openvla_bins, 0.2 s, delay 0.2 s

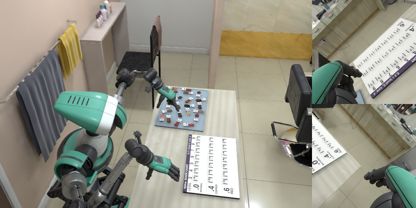R 25 299 1285, 3 79 61, 99 -9 6, 96, tips 15 -12 123, 21 106 124, 4 106 125, -13 107 122, -28 104 102. L 68 24 1737, 2 79 61, -96 -16 24, 72, tips 15 12 123, 16 -106 124, 6 -44 74, -10 -40 66, -22 -39 60. Base. Camera 2191, -2 -79 -61

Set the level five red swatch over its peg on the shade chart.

128 128 128 128 128 128 255 128 128 128 128 128 128 128 128 128 128 128 128 128 128 128 138 129 137 132 129 127 184 128 125 129 128 131 128 128 128 128 128 128 128 128 128 128 128 128 128
